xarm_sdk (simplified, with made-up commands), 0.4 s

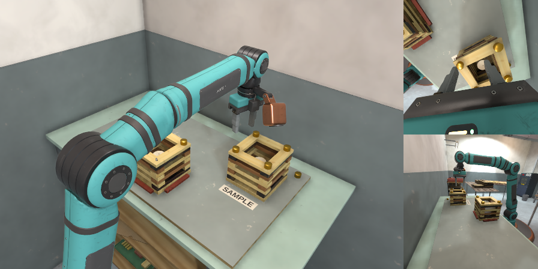R 757 94 225, 0 0 -100, 99 -15 0, 60. Base. Camera 43 -439 789, 58 59 -57, 73 -69 2
arm.set_servo_cartesian([757.5, 93.6, 225.4, -179.7, -0.1, 81.3])
arm.set_gripper_position(465)
base.move(0.0, 0.0, 0.0)

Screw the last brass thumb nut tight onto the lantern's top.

arm.set_servo_cartesian([838.4, 18.2, 223.3, -180.0, 0.1, 95.2])
